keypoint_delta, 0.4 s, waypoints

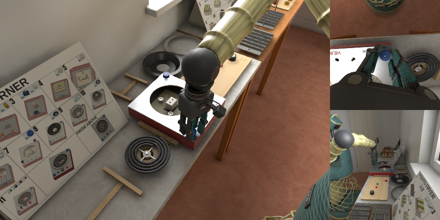R 86 583 458, 1 100 0, -81 1 -58, 32. Camera 664, 1 74 67, 100 -1 0

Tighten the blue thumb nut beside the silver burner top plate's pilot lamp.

R501500499472500502526500499
